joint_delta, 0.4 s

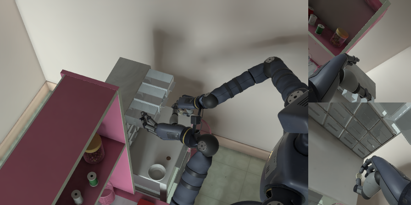R joints 44 59 -77 99 11 -45 73, 560 -320 66, 17 -7 -98, 98 -2 17, 8, tips 18 30 107, 18 62 108, 6 45 65, -10 42 57, -22 42 52. L joints 64 21 -40 130 19 -95 132, 537 20 559, 57 -80 -21, -80 -60 11, 96, tips 15 12 123, 21 -106 124, 4 -106 125, -13 -107 122, -28 -104 102. Torso joints 739. Camera 251 729 1663, 23 -54 -81, -93 -37 -2

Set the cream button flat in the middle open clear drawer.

R450544546644279416574492t500504498i501496498m500500500r500500500l500500500
